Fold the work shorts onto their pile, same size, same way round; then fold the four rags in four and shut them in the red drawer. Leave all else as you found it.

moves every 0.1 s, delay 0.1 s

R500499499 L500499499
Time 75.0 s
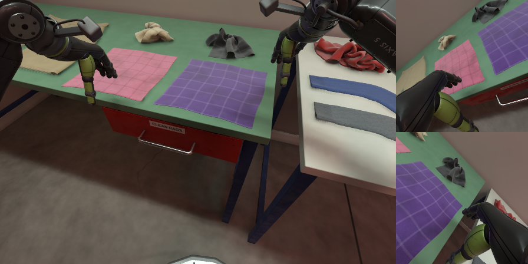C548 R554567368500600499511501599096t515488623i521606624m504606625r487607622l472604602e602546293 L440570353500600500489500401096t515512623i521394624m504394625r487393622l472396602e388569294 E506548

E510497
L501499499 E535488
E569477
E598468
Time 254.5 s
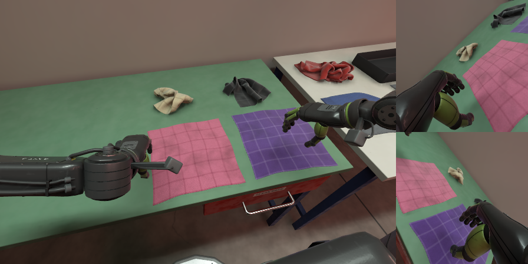C550 R571608338494600507436491576055t515512624i521582626m504582625r488582622l473585609e631549254 L465613319499599514508514401055t515488624i521418625m504418626r487418621l473416609e393561279 E485549

B484476485
B486480488
B489485490
B492489493
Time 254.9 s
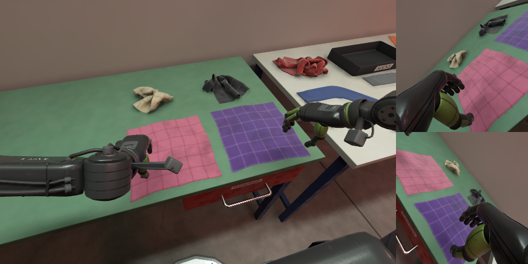C550 R571608338494600507436491576055t515512624i521582626m504582625r488582622l473585609e630549254 L465613319499599514508514401055t515488624i521418625m504418626r487418621l473416609e391561279 E485549

B495493496
hold
hold
hold
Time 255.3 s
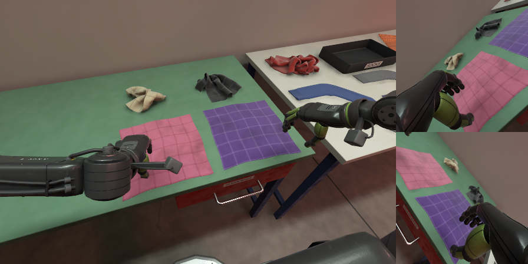C550 R571608338494600507436491576055t515512624i521582626m504582625r488582622l473585609e629549255 L465613319499599514508514401055t515488624i521418625m504418626r487418621l473416609e390561279 E485549

E508501
E529504
E553507
E563508
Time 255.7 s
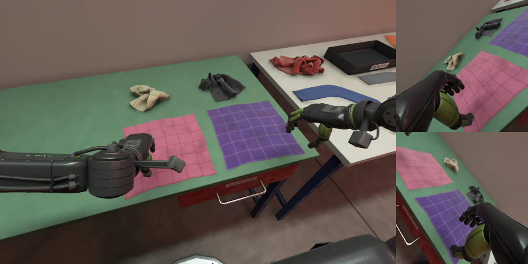C550 R576608336495600507439491579055t515512624i521582626m504582625r488582622l473585609e631549250 L469613320499599514505514401055t515488624i521418625m504418626r487418621l473416609e393561283 E487550

E550507
hold
hold
hold
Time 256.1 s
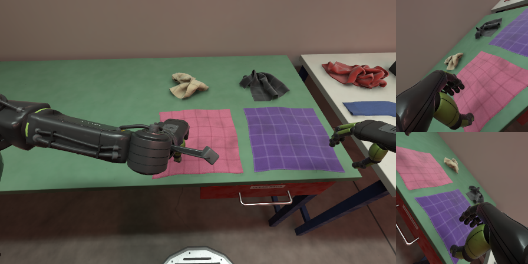C552 R597607316496600508458491590055t515512624i521582626m504582625r488582622l473585609e631548220 L490612325503599514482514403055t515488624i521418625m504418626r487418621l473416609e407560306 E500552

hold
hold
hold
R491500504500501500500t500501500i500499500m500498500r500499500l500498500 L495500503t500498500i500502500m500501499r500501500l500501500
R481502510500502500500t500504500i500498500m500499500 L491501507499499500500t500496500
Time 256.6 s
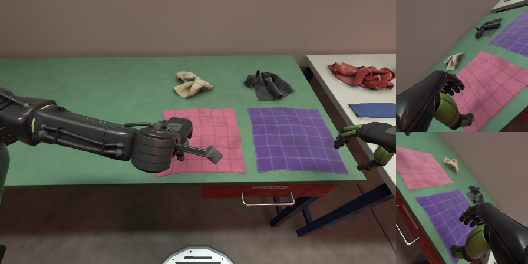C552 R598607315496600508459491591055t515512624i521582626m504582625r488582622l473585609e631548219 L490612326503599514481514403055t515488624i521418625m504418626r487418621l473416609e408560307 E500552

R471504516499504500500t500501500i500500499 L487502511498498500500t500499500i500500501
R465505521499505501500i500499500m500499500 L485503514498498499500i500501500
R461505523499505501500 L484504516498498499500m500500501
R461506522498505500500 L483504516498498500500i500501500
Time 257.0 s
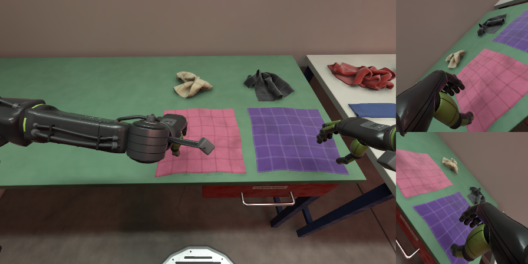C552 R585610323497600507465493593052t515513624i521581625m504581626r488581622l473583609e633551236 L485614331503599511484511402052t515486624i521419625m504419625r487419621l473417609e401560303 E500552

R462506521499505500500 L483503515498498500500
R462506521499506501500 L483503515498498499500
R461505522499506501500 L483503515498498499500
R461505522499505501500e485508551 L483503515498498500500e492495494
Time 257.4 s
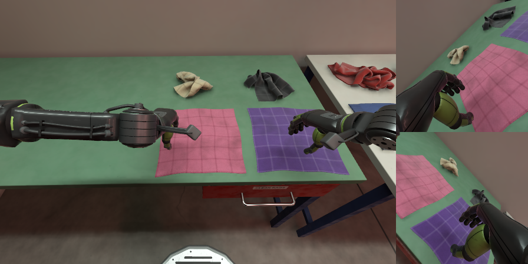C552 R569613333497600504472495596052t515513624i521580626m504580626r488581622l472583609e630555258 L478616338503600508487508401052t515487624i521420626m504419626r487419621l473417609e396560299 E500552

R462505522499505501500 L484503516498498500500
R462505522499505501500 L484503516498499499500
R462506521498506500500 L483503515497498499500
R462506521498506500500 L483503515
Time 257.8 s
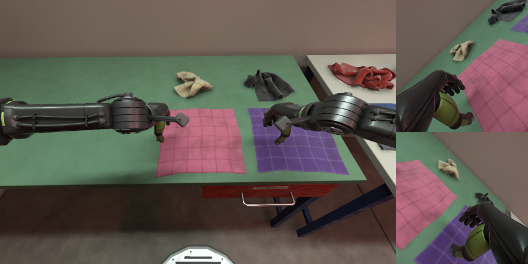C552 R553616343497600502480497598052t515513624i521580626m504580626r488581622l472583609e621559278 L471618345503600504489504401052t515487624i521420626m504419626r487419621l473417609e393558297 E500552

R462506521499505501500 L484503515498498500500
R463506521499505501500e469506536 L484503514498498500500
R470504517499504500500 L488501512499498499500
R479502511500503500500 L491501508499499499500
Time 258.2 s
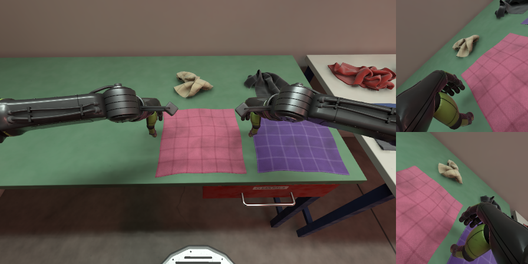C552 R537619353496600500488500599052t515513624i521580626m504580626r488581622l472583609e608562294 L465620352503600501492501400052t515487624i521420626m504419626r487419621l473417609e391558295 E500552

R490501505
R498500500500500500500 L499499500
hold
hold
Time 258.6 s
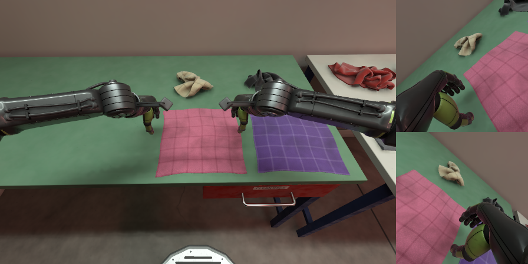C552 R533620355497600499489500599052t515513624i521580626m504580626r488581622l472583609e606563296 L463620354504600500493500400052t515487624i521420626m504419626r487419621l473417609e391558294 E500552

hold
hold
R501499500 L501499499
L502499498
R501499499
